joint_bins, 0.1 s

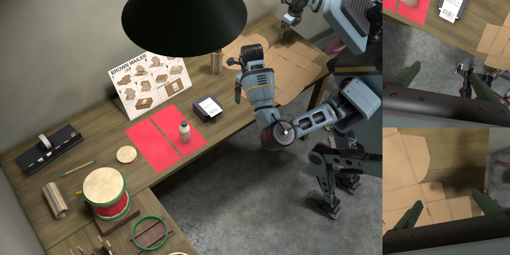R joints 118 33 -79 87 76 -91 53, 618 -179 102, 14 0 -99, -1 -100 0, 110. L joints 149 79 -82 111 106 -116 36, 411 435 288, 0 0 -100, 0 -100 0, 110. Torso joints 257. Base. Camera -199 1354 1531, 42 -41 -81, -73 -69 -3

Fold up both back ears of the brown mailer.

128 128 128 128 128 128 128 255 128 128 128 128 128 128 128 255 128 128 128 128
